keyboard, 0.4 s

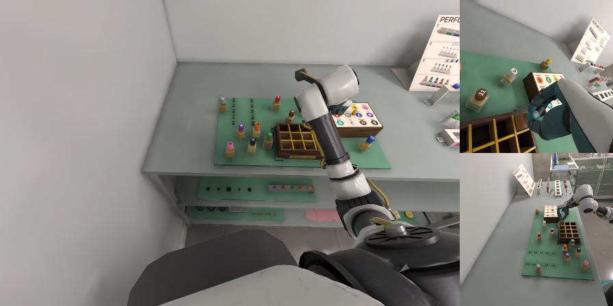R 317 465 475, 2 100 2, 67 -3 74, 10, tips 14 35 125, 24 57 125, 6 62 126, -10 42 56, -22 42 51. Base. Camera 579, 1 82 57, 100 -1 0

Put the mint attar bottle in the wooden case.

> f9 x10
